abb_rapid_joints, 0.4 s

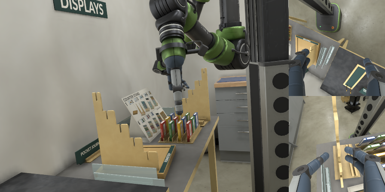R joints 58 28 47 -55 -88 -132, 193 -664 247, -63 32 -71, 42 91 3, 37, tips 0 -28 146, 12 27 147, -12 27 147. L joints 49 -6 129 -16 -103 -145, 281 461 386, 0 -26 -97, 0 97 -26, 126, tips 0 75 145, 12 -74 147, -12 -74 147. Torso joints 842. Base. Camera 295 1140 504, 10 -98 -16, -99 -9 -11
T_ROB_R: MoveAbsJ [57.7,28.0,47.4,-55.3,-88.3,-131.9], vmax, fine, tool0;
T_ROB_R: g_MoveTo 37.4;
T_ROB_R: Set_thumb [0.0,-27.6,146.0];
T_ROB_R: Set_index [11.5,26.8,146.9];
T_ROB_R: Set_middle [-11.5,27.0,146.6];
T_ROB_L: MoveAbsJ [49.2,-6.3,129.0,-16.4,-102.9,-145.3], vmax, fine, tool0;
T_ROB_L: g_MoveTo 126.1;
T_ROB_L: Set_thumb [0.0,75.2,145.4];
T_ROB_L: Set_index [11.5,-74.1,146.5];
T_ROB_L: Set_middle [-11.5,-74.1,146.5];
Set_torso [841.7];
Set_base [0.0,0.0,0.0];

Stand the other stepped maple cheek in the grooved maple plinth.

T_ROB_R: MoveAbsJ [59.5,24.7,45.7,-55.5,-84.0,-128.9], vmax, fine, tool0;
T_ROB_R: g_MoveTo 19.0;
T_ROB_R: Set_thumb [0.0,-17.3,146.0];
T_ROB_R: Set_index [11.5,16.9,146.9];
T_ROB_R: Set_middle [-11.5,18.6,146.6];
Set_base [-0.1,0.0,0.0];
